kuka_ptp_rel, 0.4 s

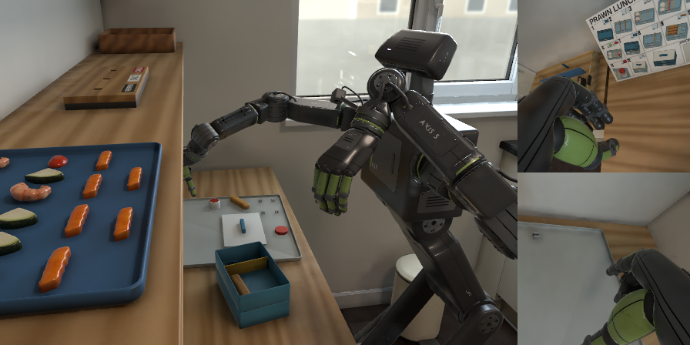R joints 94 35 -102 71 59 -78 89, 644 -296 131, 1 1 -100, 69 -73 0, 67, tips 15 -9 124, 15 102 125, 6 44 75, -10 40 66, -21 39 59. L joints 116 71 -69 122 85 -114 69, 371 334 374, -1 0 -100, -90 -43 0, 18, tips 15 -30 125, 21 -63 125, 5 -63 125, -12 -63 122, -27 -66 109. Torso joints 451. Base. Camera 643 1003 740, -18 -90 -40, -98 19 0

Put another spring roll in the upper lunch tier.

R: PTP_REL {A1 0.07, A2 0.17, A3 0.00, A4 0.33, A5 -0.04, A6 -0.08, A7 0.14}
R: GRIP(66.5)
L: PTP_REL {A1 0.09, A2 0.06, A3 0.08, A4 0.14, A5 0.12, A6 -0.09, A7 0.09}
SET_base({forward 28.6, left -2.8, turn_left 9.70})
